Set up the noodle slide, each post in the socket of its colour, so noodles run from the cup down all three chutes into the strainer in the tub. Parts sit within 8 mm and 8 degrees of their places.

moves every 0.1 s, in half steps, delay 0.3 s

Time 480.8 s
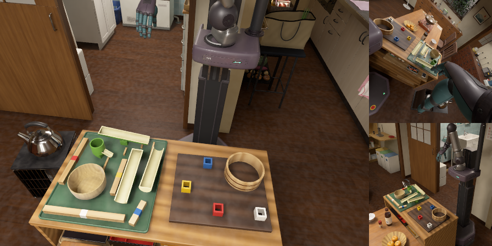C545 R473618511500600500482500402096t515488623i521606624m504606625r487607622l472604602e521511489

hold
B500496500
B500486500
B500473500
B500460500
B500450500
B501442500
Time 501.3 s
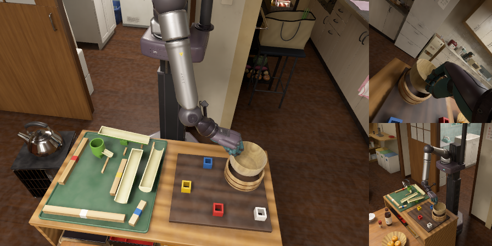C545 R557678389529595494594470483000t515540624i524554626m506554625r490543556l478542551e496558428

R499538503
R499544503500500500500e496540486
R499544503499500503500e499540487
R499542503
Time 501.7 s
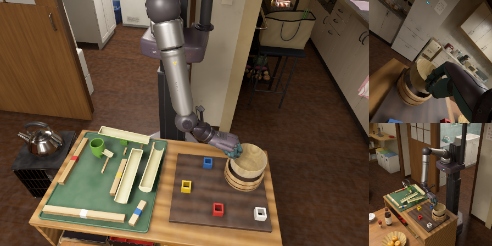C545 R557682388535593493592464484000t515540624i524554626m506554625r490543556l478542551e493564426

R501538502500500504500
R503528501500500504500
R502522503500500504500
R501512502500500504500
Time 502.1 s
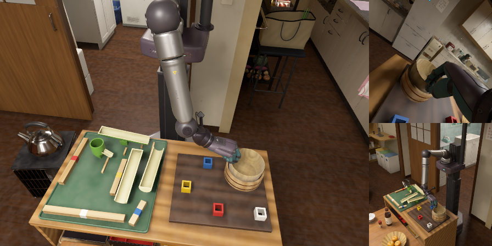C545 R557689388534594493592465484000t515540624i524554626m506554625r490543556l478542551e493570423

R499508503
hold
hold
hold
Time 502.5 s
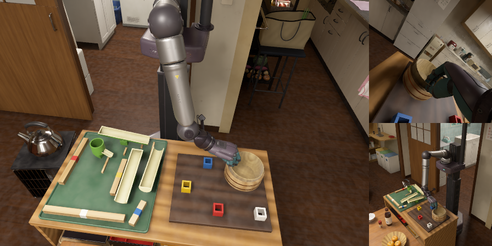C545 R558693388532595494593468484000t515540624i524554626m506554625r490543556l478542551e494573423

Rt501509497i499496498m500495497
Rt500499500i500499500m500499500
Rt500498500i500502500m500502500
Rt500495500i500504500m500504500
Rt500489500i501510499m500511499r500499502l500499501
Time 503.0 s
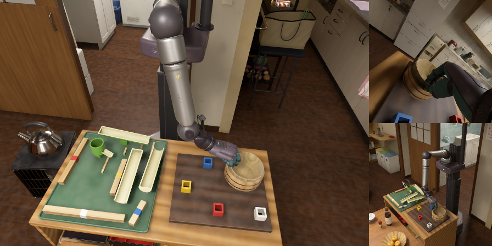C545 R558694388531595494593468484000t515540624i524554626m506554626r490543556l478542551e495573423

Rt500478500i501518499m499518499r500497503l501497503
Rt500475501i500514500m500514500r500498506l501498505
Rt501475501i499507500m500507500r500499504
Rt500486501l500500502
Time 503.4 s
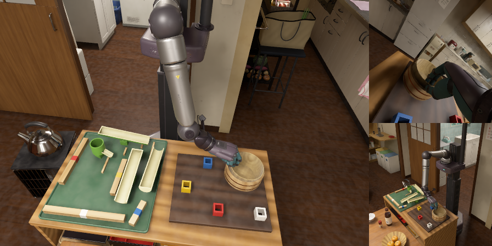C545 R558694388531595494593468484005t515539623i524559625m507559626r490543556l478542551e495573423

Rt500502500r500501504l500500503
Rt500508501
Rl500500503
Rr500500502
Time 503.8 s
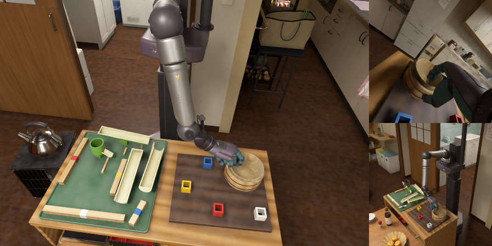C545 R558694388531595494593468484044t515513624i524572625m506572625r490541561l479539556e495573423

Rr500499501
R498486501l501500501
R496466500
R485448495498500501500
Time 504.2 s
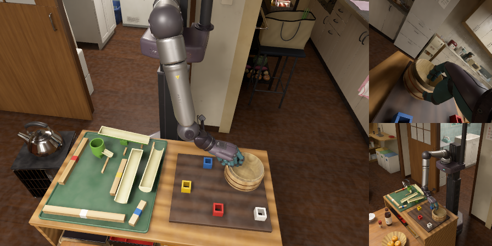C545 R558694389531595494593468484036t515521625i524572625m506572625r490541565l478539559e495573423

R470440486
R442446473496502505500
R414458458494506509500
R386470445490510514500
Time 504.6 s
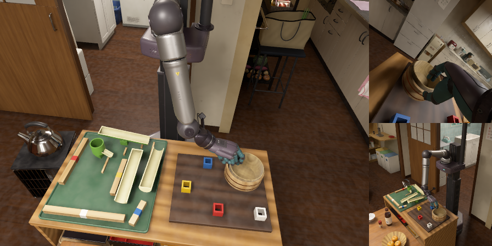C545 R557690388531595493593468484036t515521625i524572625m506572625r490540566l479539560e494570424

R368482435487514518500
R356492431487516520500
R352500428486516523500e461494506
R349508431487516525500e461504501
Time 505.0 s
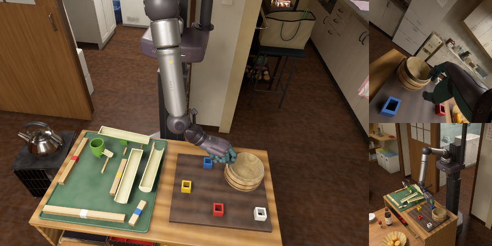C545 R545682382527596490594472482036t515521625i524572625m506572625r490540566l479539560e491562426

R350516432486516526500
R349524435487518525500
R352536436487518525500
R355544441487516525500
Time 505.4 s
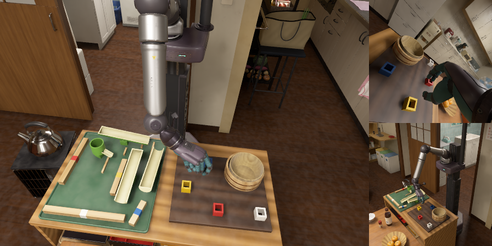C545 R521682369513597480595482476036t515521625i524572625m506572625r490540566l479539560e484560427

R363552445489514524500
R377554453492510517500
R400556462495506510500
R426554474497502507500
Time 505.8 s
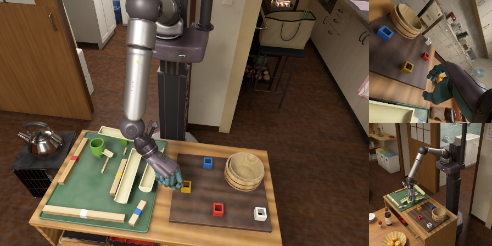C545 R495687358497596473594493467036t515521625i524572625m506572625r490540566l479539560e479565426

R454552484
R477540493
R492524498498502501500
hold
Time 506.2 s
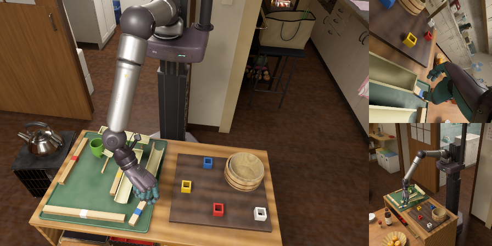C545 R477697350489595470593500463036t515521625i524572625m506572625r490540566l479539560e474577423

hold
R499498503
hold
R499500503
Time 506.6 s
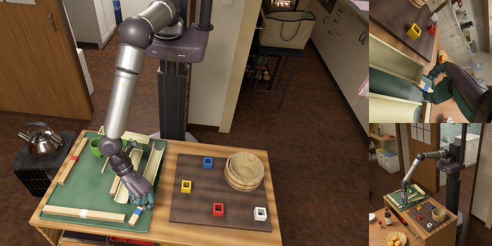C545 R474702349487595470593500463036t515521625i524572625m506572625r490540566l479539560e473583423

R501510502
R501522502500498500500
R501532502
R501536502e488536500
R501532502e490534499
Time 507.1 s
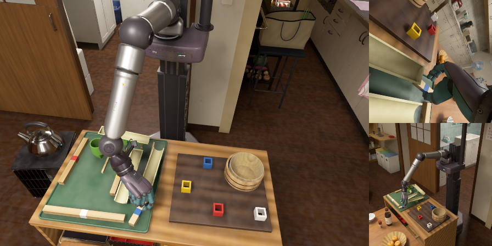C545 R474703349487594470593500462036t515521625i524572625m506572625r490540566l479539560e472583423

R499526503e493528500
hold
hold
hold
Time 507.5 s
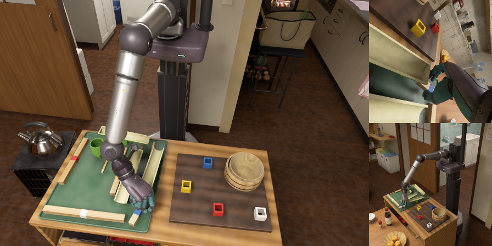C545 R474708349488595470593500463036t515521625i524572625m506572625r490540566l479539560e471588422

hold
Rt500506499i500496500m500495500
hold
Ri500496500m500495500
Rt500503500i500496500m500495500
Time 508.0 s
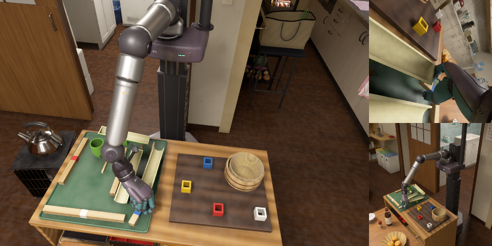C545 R474710349488594470593500463036t515521625i524572625m506572625r490540566l479539560e471590422

Rt500502500i500496500m500495500
Rt499503500i500496500m500495500
Rt499503500i500495500m500495500
Rt500499500i500496500m500499500
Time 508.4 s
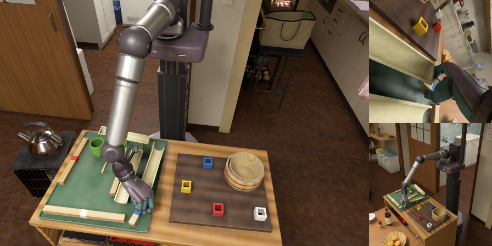C545 R474710349488594470593500463025t516527624i524568625m506566625r490540566l479539560e471590422

Ri500495500
Rt500507498i500498499m500496498
Rt502521494i499493497m499490496r500500498l500500498
Rt502526491i498491496m499488495r500500497
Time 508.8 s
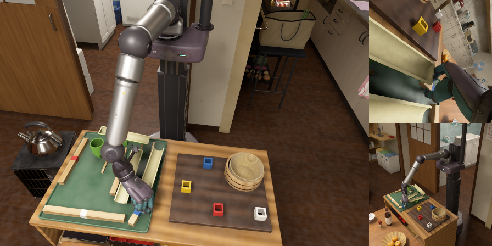C545 R474710349488594470593500463020t515528624i524563625m506562626r490540566l479539560e471590422

R498496501t502524492i498490497m499488495l501500497
R498476501i498489497r500500497
R501452502502502499500t502524491i499488496m500487494r500500497l501500497
R508422505508508497500
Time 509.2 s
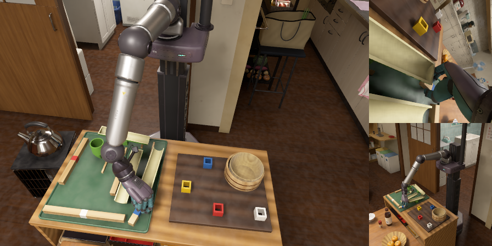C545 R474710349488594470593500463017t515530624i524562625m506561625r490540564l479539558e471590422

R516404511517518496500t502525491r500500497l500500498
R532400520528530492500t502526491m498486494l500500498
R545408530537542488500t503527490i497488496r500501497l500500498
R555422538543548482500l500501498
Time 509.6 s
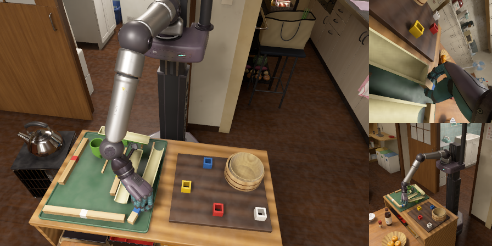C545 R474704349488595471592500462016t515530624i524561625m507561625r490540561l479539555e472584422

R561436544545552478500t503528489i498487495m500486493
R566446548543554475500m500485493r499501498l500501499
R567454550543556470500t503529489i498486495l500501499
R568460551541556467500t503530488r499501499
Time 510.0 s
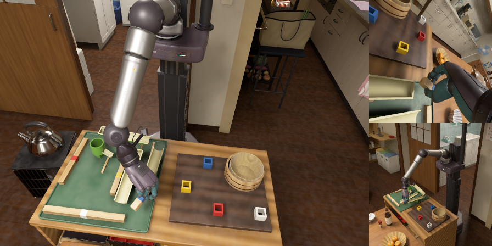C545 R481689354490599491583504444016t515530624i523562625m505561625r491541558l479540553e483569424

R569466553538554464500r500502499l500501499
R571470555535554461500t503531487i498485494m499484492e505468516
R571476559533554460500e495470515
R571480559530554457500
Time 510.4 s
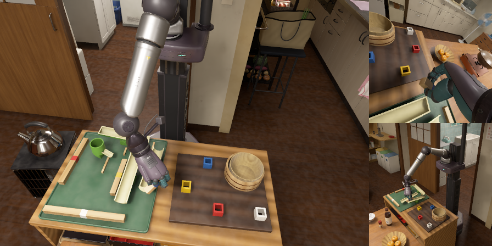C545 R493681363507598517563508423016t515530624i523562625m506561625r490542556l478541551e491562426

R572486561526554455500
R572490561522554453500
R575496561519554452500
R574500564515554453500
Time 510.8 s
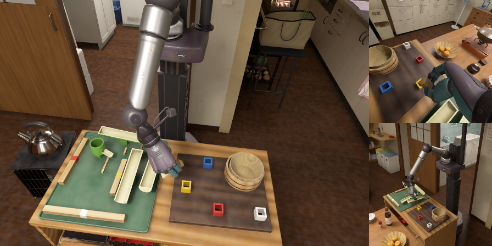C545 R506677372536589528538513409016t515530624i523561625m506561625r490543556l478542551e492556429

R577506565512552452500
R578510566507546455500
R578516562504540462500
R568526554502530473500
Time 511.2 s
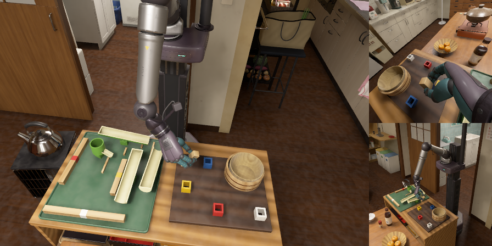C545 R520675382567572521513517402016t515530624i523561625m506561625r490543556l478542551e486554430

R554536544499520484500
R536542530500510493500
R518542517e517548482
R507530507
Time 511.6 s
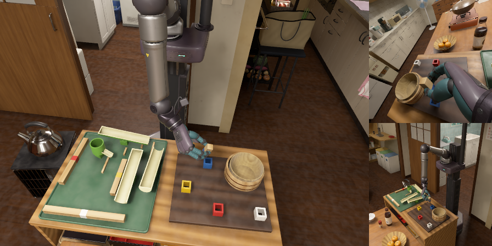C545 R534677391584554505493520402016t515530624i523561625m506561625r490543556l478542551e484560427

hold
hold
hold
hold
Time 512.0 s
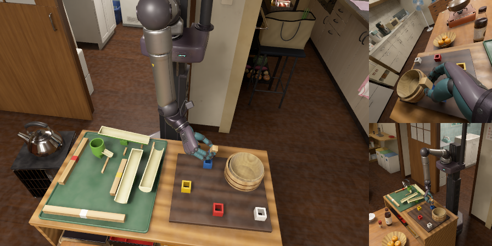C545 R539684395586551501489521403016t515530624i523561625m506561625r490543556l478542551e487568424

R499502503
R498506501497500499500
R498510501496500500500
R497512499496502500500
R497512499496502500500
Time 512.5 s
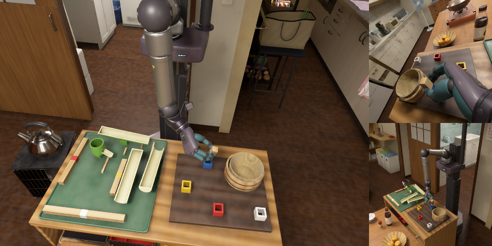C545 R539685394586551501489520403016t515530624i523561625m506561625r490543556l478542551e487568424

R497510499
R500508500
R503504498
R505502497499500498500
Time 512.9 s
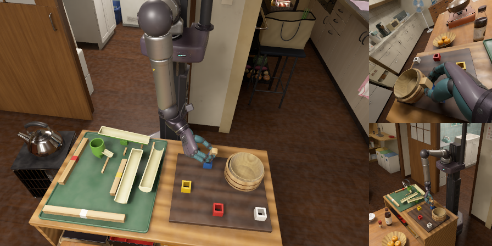C545 R539687394586551500489518402016t515530624i523561625m506561625r490543556l478542551e487571423

R504500495496500498500
R500502500491500494500
R494502506485500488500
R490502511482500483500
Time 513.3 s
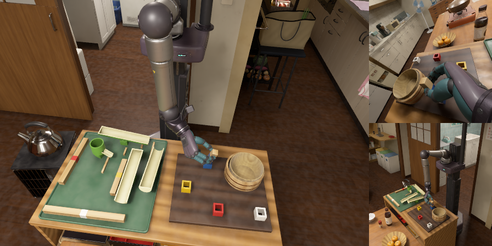C545 R539688393586551499489518402016t515530624i523561625m506561625r490543556l478542551e487572423

R487504513480500484500t501531487
R490504514480500484500
R490506514481500486500
R490506514483500485500
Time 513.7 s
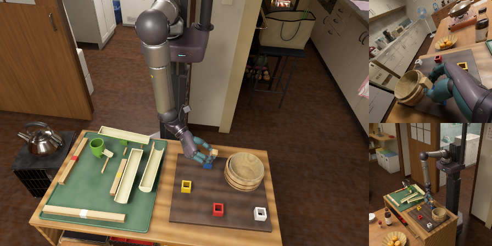C545 R539688394589545496490511401016t516530624i523562625m506560625r490543556l478542551e485577422

R489508512487500487500
R490510511489500490500
R492510510t500531487
R495512510495500496500
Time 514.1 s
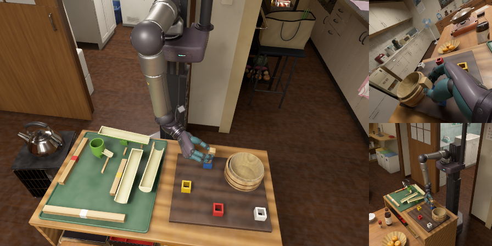C545 R537689396593537492490501400016t516530624i523562625m506560625r490543556l478542551e481585421

R497512507
R498514504
R497512502
R497514502
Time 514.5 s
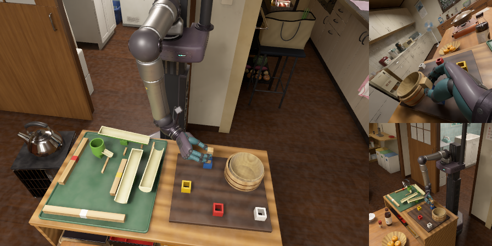C545 R536691397594534490491498400016t515530624i523561625m506561625r490543556l478542551e479591421

R498514501
R499514503
R499512503
hold
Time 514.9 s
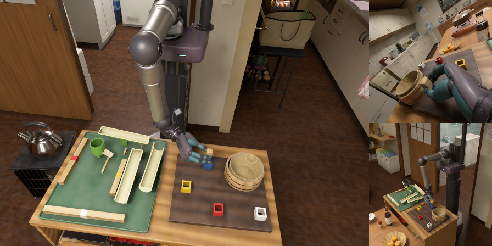C545 R536693397594533490491498400016t515530624i523561625m506561625r490543556l478542551e479594421

hold
hold
R498498501
hold
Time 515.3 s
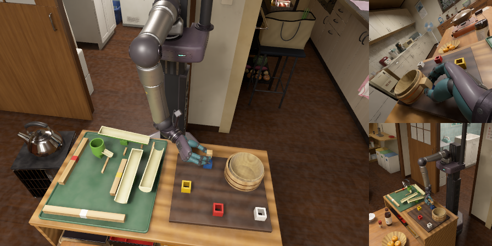C545 R536695397594533490490498400016t515530624i523561625m506561625r490543556l478542551e479596421

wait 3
Rt500517495i499493498m499492497
Rt501500500i500499500m500499500
Rt500498500i500502500m500502500
R499500503t500496500i500504500m500504500
Rt500491500i500511500m500512500r500499502l500499501
Rt500491500i500511500m500511500r500496504l501498505
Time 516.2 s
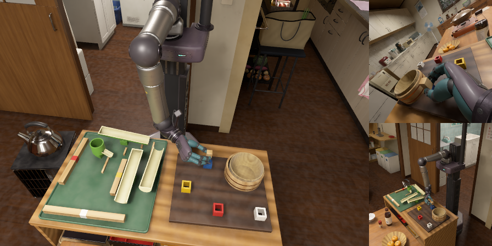C545 R536695397594533490490498400017t515529624i523562625m506561625r490543556l478542551e479595421

Rt500495500i500507500r500499505l500499504
Rm500502500r500499503l501498504
Rt500501500r500501505l500499504
Rl501499504
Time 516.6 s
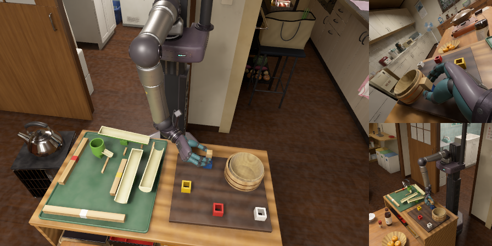C545 R536695397594533490490498400035t515521624i523571625m506571625r490542557l478541552e479596421

R489494502
R472486504r500500502
R445476500499500503500l500500501
R416470492500500507500r500499501
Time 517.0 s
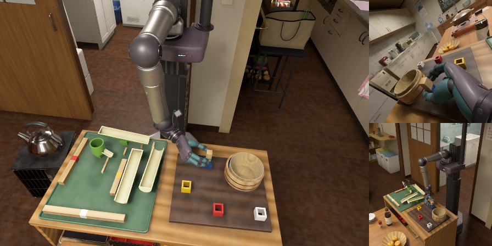C545 R536695397594533490490498400038t515520624i523573625m506573625r490541563l478539558e479596421

R392468476501500516500r500499501
R374472459504500528500
R366476446505500542500
R361480439506500551500e510410512
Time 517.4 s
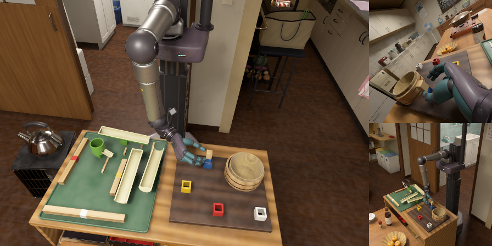C545 R529692397593535490490498400038t515520624i523573625m506573625r490541565l479539560e475592421

R362482436506500558500
R365484434506500561500
R365488434506500561500
R365492434506502561500
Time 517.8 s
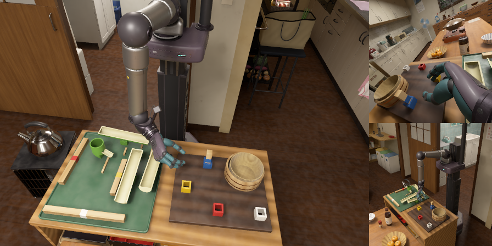C545 R507689389584553491491498400038t515520624i523573625m506573625r490540566l479539560e472578423

R367494433507502562500
R368498435507502562500
R368500435507502562500e534502495
R369502437507502562500e532516491
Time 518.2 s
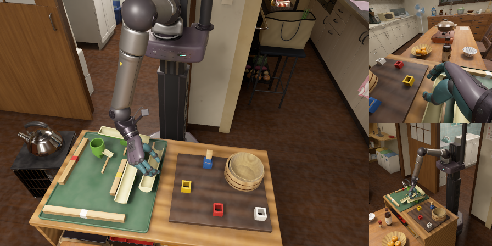C545 R484688378562578494492499400038t515520624i523573625m506573625r490540566l479539560e476568425

R369506437507502562500e530530488
R369508437507502562500
R367512438507502559500
R369516439507502559500
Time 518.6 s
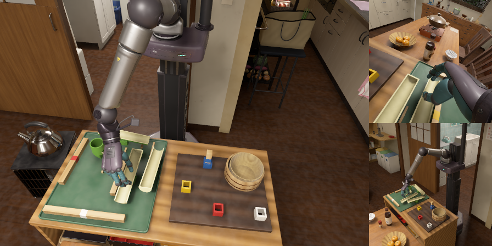C545 R460689367531595497491500400038t515520624i523573625m506573625r490540566l479539560e481567425

R370520441506502553500
R376524444504502543500
R388526451503500531500
R403530460500500519500
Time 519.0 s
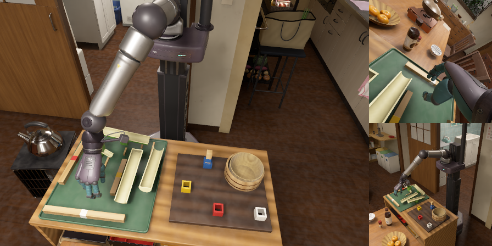C545 R437691356497600501490501401038t515520624i523573625m506573625r490540566l479539560e483574423

R428534473500500512500
R455538486
R480534494
R493522500
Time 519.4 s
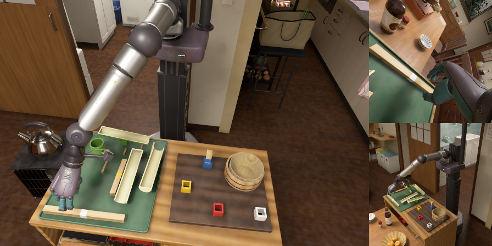C545 R417695347476597504489501401038t515520624i523573625m506573625r490540566l479539560e478589421

R498510501
hold
hold
hold
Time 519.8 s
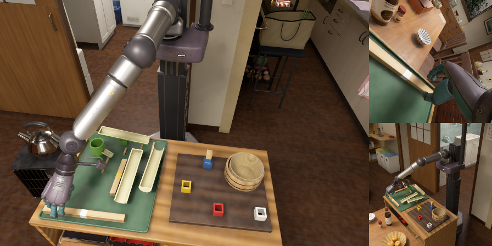C545 R411700344474596504489501401038t515520624i523573625m506573625r490540566l479539560e474598422

hold
hold
R502500503
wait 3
R501510502499498498500
R501524502
R501534502499498498500
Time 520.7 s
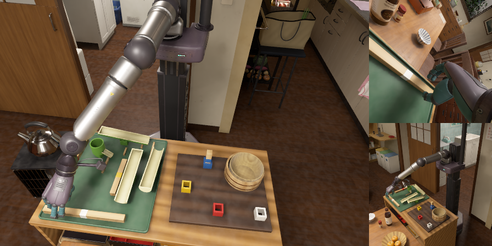C545 R411701344474596504489501401038t515520624i523573625m506573625r490540566l479539560e474598422

R499536503
R499532503
R499526503
R501516502
